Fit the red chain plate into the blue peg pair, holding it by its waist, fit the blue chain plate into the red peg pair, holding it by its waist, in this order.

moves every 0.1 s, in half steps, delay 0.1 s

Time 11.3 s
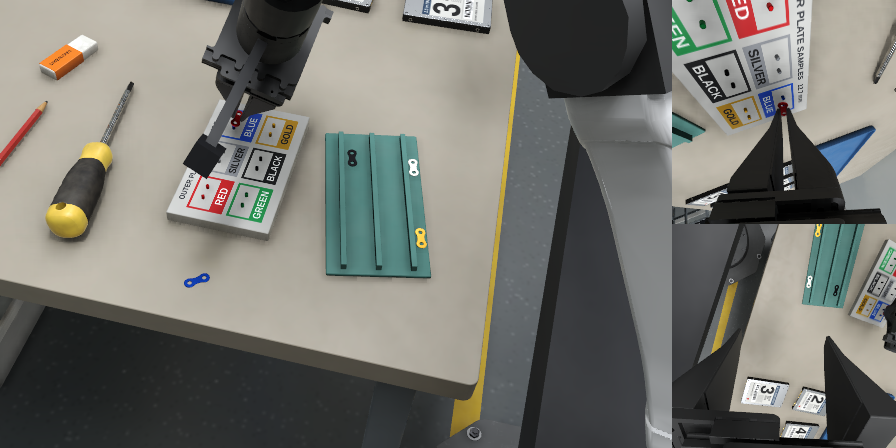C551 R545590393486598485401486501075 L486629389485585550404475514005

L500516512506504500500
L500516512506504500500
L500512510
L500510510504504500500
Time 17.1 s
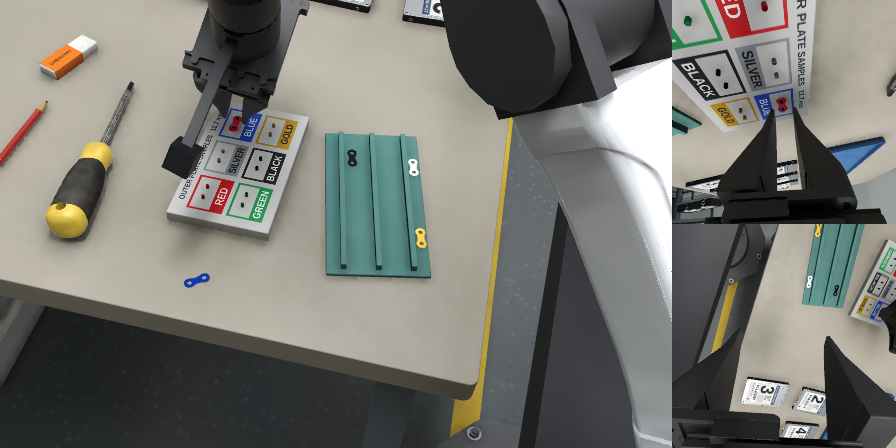C551 R545590393486598485401486501075 L486628391499587550402490514016

L498462444484432484500
L498482434482418480500
L498492432482410478500
L496498432482406478500
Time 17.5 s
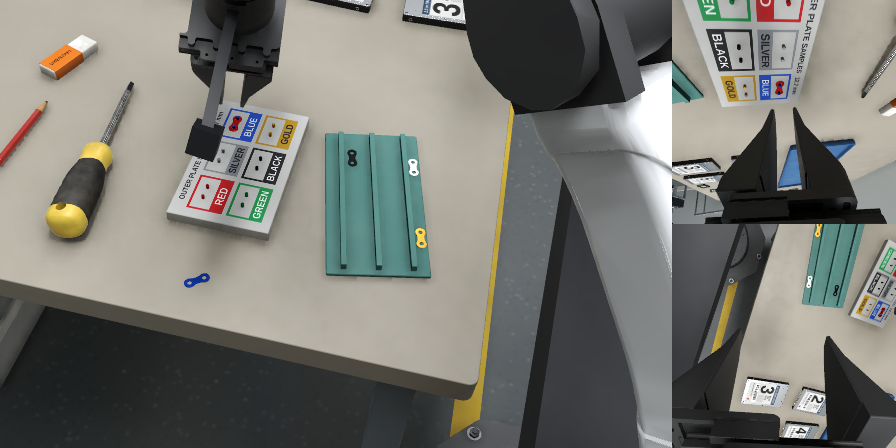C551 R545590393486598485401486501075 L485622385492589544401496488016

L494498434484402480500
L494496434486402484500
L496496432488400488500
L496494432488400492500
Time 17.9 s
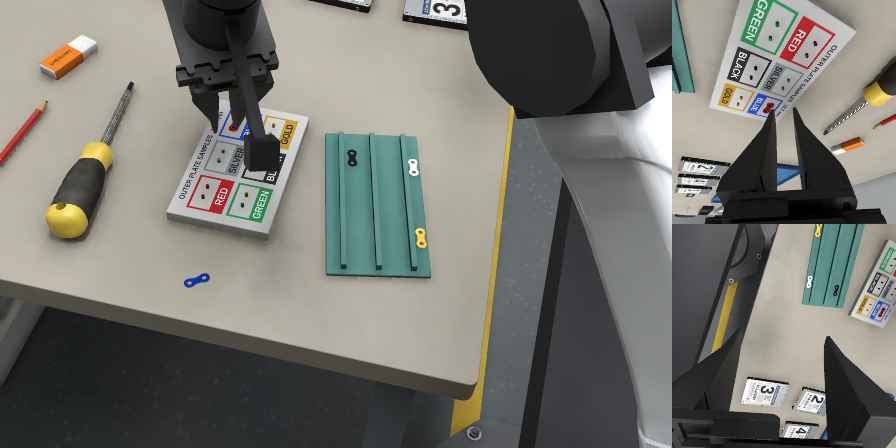C551 R545590393486598485401486501075 L484622376484593533414503449016

L494494432488400494500
L492494434490400498500
L492496434490400500500
L492496434492400504500
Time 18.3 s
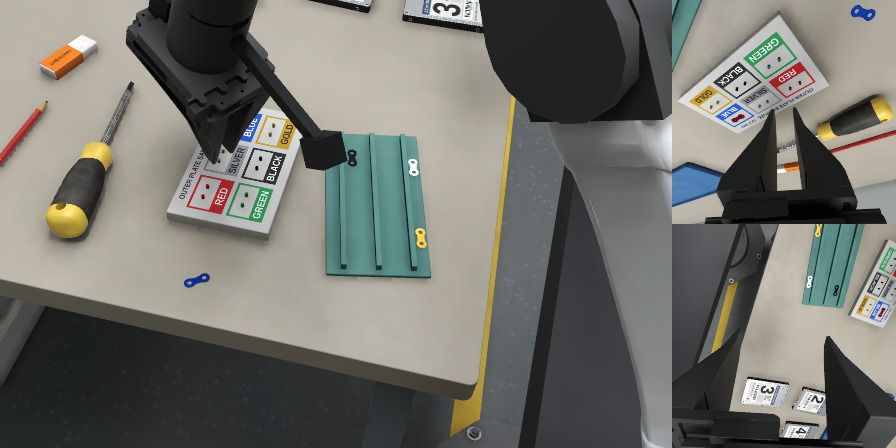C551 R545590393486598485401486501075 L483622367475595519444502417016

L490494434494400508500
L490494434496400514500
L490494434496400516500
L490494434498400520500
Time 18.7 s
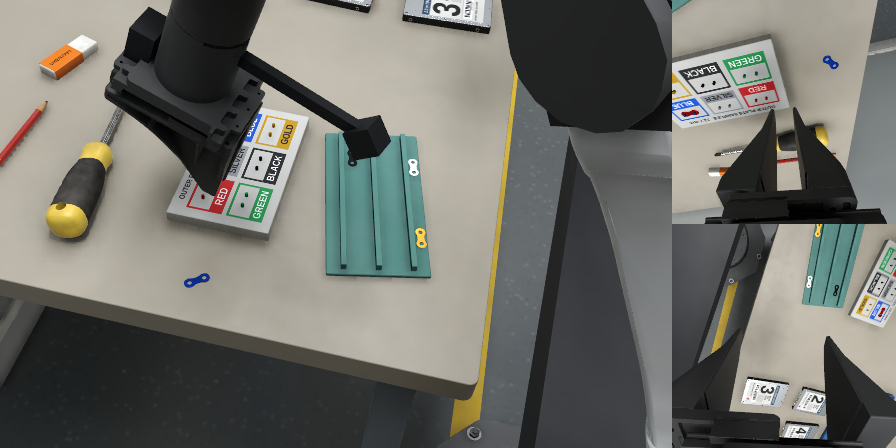C551 R545590393486598485401486501075 L483622358468595504484499401016

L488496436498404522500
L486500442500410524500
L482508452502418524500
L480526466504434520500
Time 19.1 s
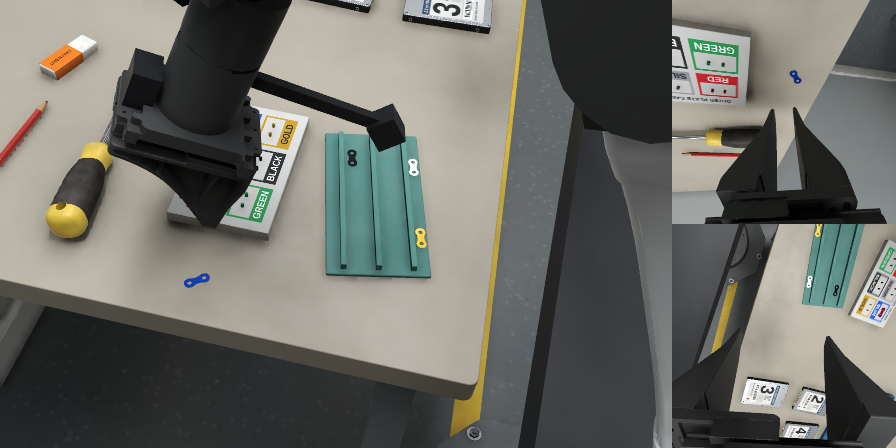C551 R545590393486598485401486501075 L482622349462592488526498403016

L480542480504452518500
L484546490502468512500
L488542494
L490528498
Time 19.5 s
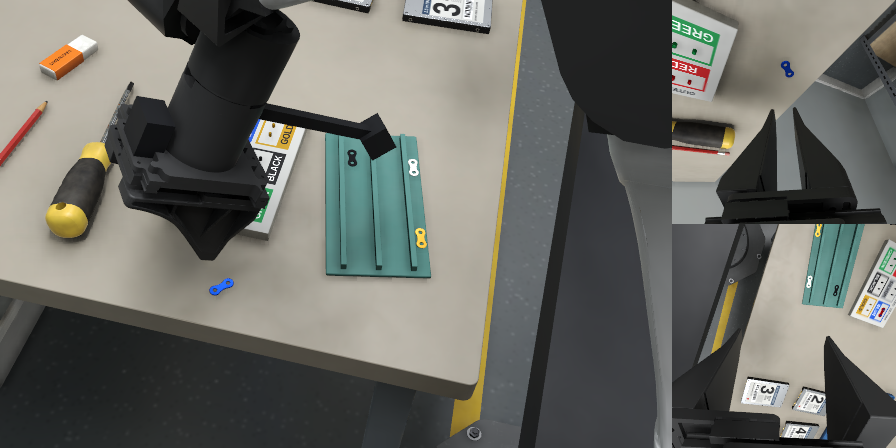C551 R545590393486598485401486501075 L482628345461590479547499412016

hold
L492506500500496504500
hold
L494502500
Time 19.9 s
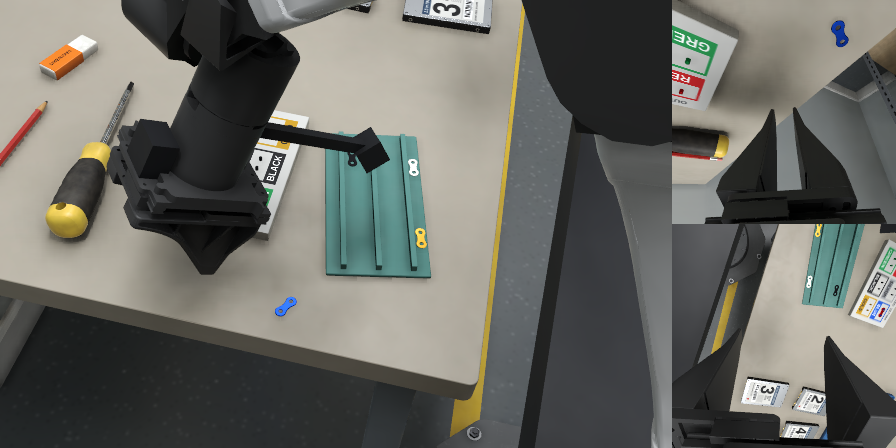C551 R545590393486598485401486501075 L481630345461589478549500413016

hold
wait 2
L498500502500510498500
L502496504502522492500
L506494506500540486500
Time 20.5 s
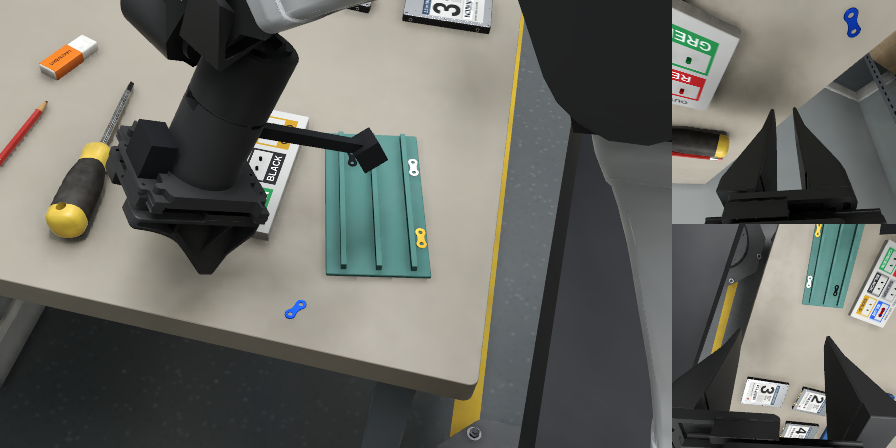C551 R545590393486598485401486501075 L481630345460589478548500413016

L510492506500556480500
L520496502498570472500
L526498498496580468500
L530500496494588466500
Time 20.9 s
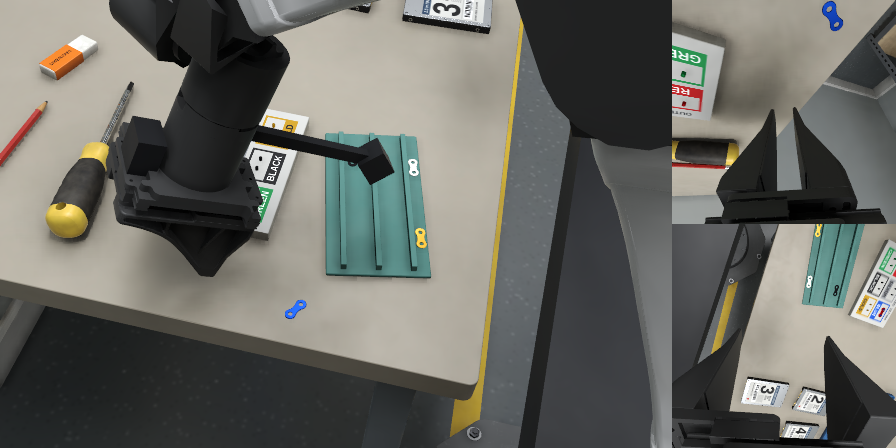C551 R545590393486598485401486501075 L482630345465592485529496404016

L532500496496592466500
L532498494496594466500
L532500494498596468500
L530498494500596470500
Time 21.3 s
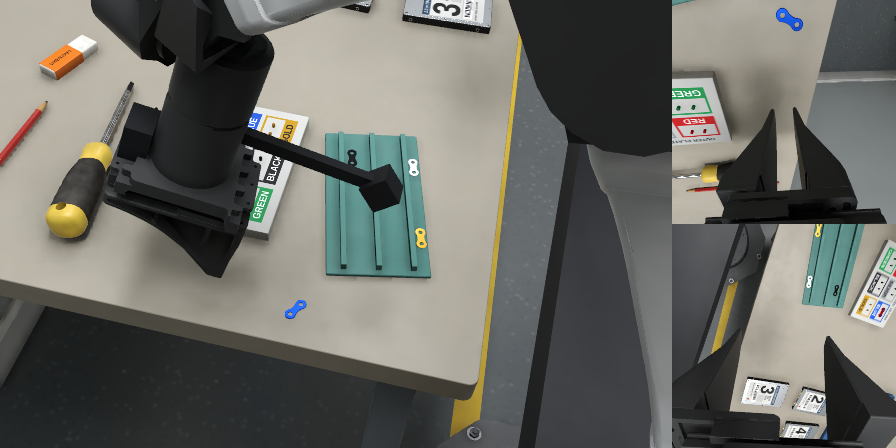C551 R545590393486598485401486501075 L485629345474596495490493401016

L530498494502598472500
L530496494506598476500
L530496494508598478500
L530494494512598480500
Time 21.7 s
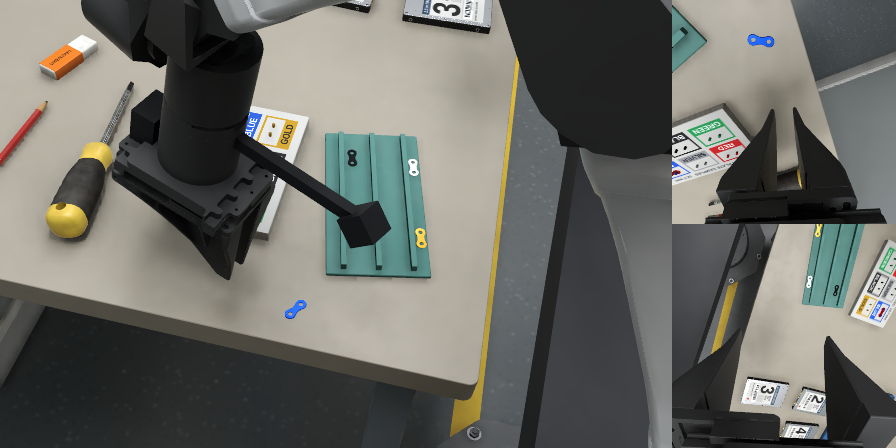C551 R545590393486598485401486501075 L489629344486599505450497414016

L528492494516596482500
L526492496518596484500
L524494498520596488500
L520494502524596494500
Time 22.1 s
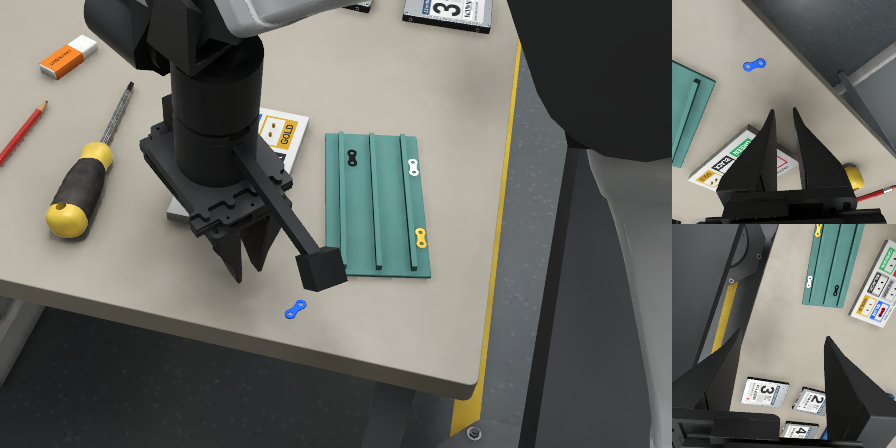C551 R545590393486598485401486501075 L492628343497599514419506442016

L516494504528596498500
L514494506532596502500
L514494508536594504500
L516492508540594506500
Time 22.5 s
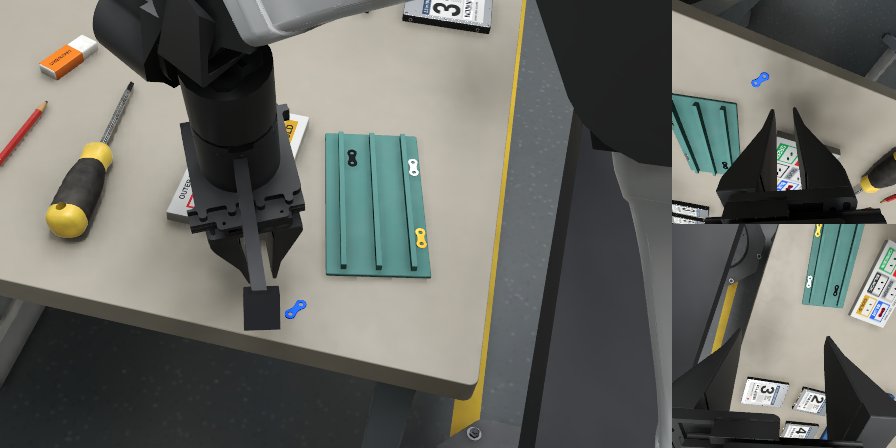C551 R545590393486598485401486501075 L495628342507597523403512480016

L518492508542592508500
L522492506542590508500
L524492506542588508500
L522494508540582508500
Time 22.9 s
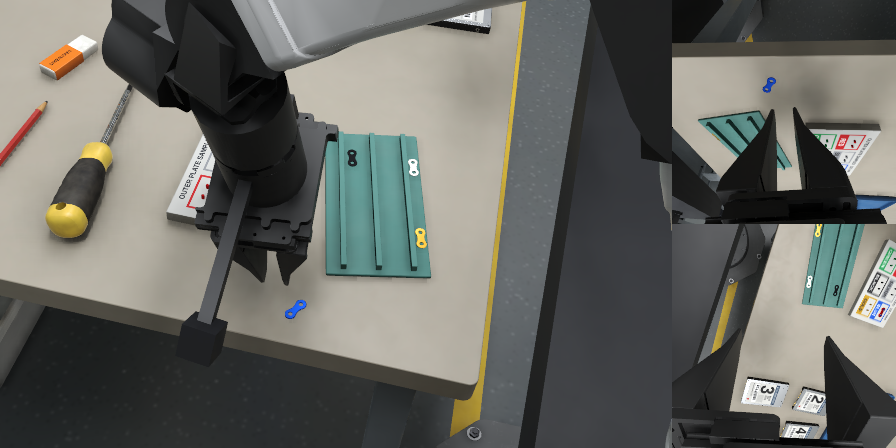C551 R545590393486598485401486501075 L499627341517593533403510521016

L516498510538574508500
L512508512534562508500
L506516512530552508500
L504522512522538506500
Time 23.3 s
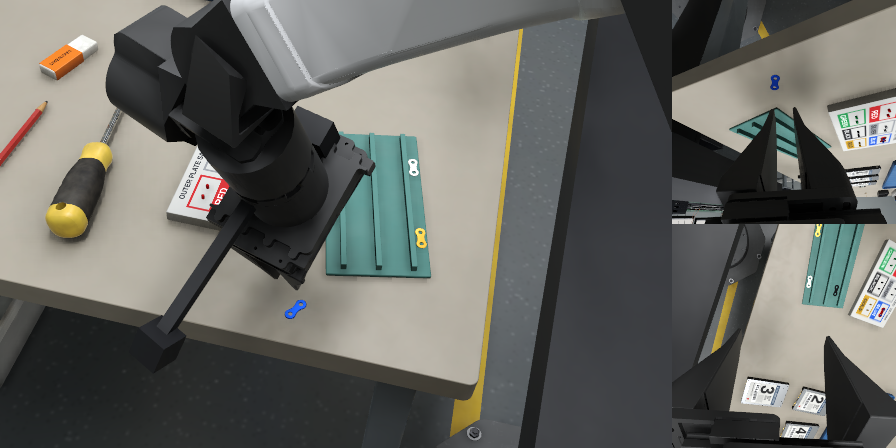C551 R545590393486598485401486501075 L501628341526588540414502551016

L502524512
L500518510
hold
hold
